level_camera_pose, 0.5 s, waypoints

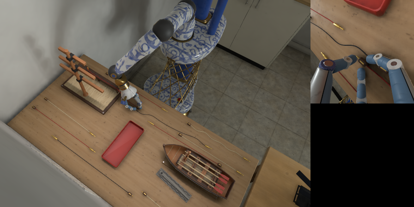R -41 1135 580, 45 82 -36, -65 57 50, 24, tips 0 -22 147, 17 8 146, -18 8 146. Base. Camera 1152, 5 88 47, 100 -6 0
R490784395545582464435557550024t500500500i500500500m500500500 B500500500

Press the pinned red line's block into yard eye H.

R491783395545582465435557550030i502507502m499506502
